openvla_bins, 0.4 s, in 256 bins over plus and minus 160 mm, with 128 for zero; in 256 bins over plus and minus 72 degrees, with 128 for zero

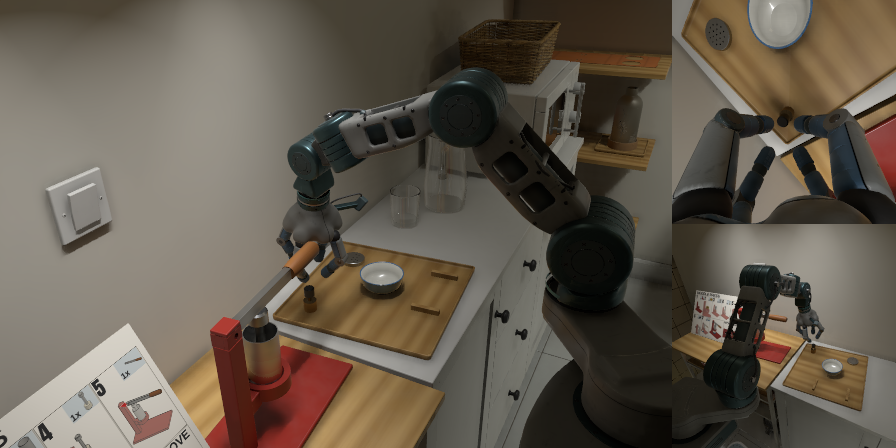R -49 81 1188, -5 77 64, -42 57 -71, 42, tips 0 -31 157, 31 0 157, 0 31 158, -30 0 157. Camera 740, -4 -89 -46

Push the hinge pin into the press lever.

125 142 141 127 130 128 67 128 128 128 128 128 128 128 128 128 128 128 128
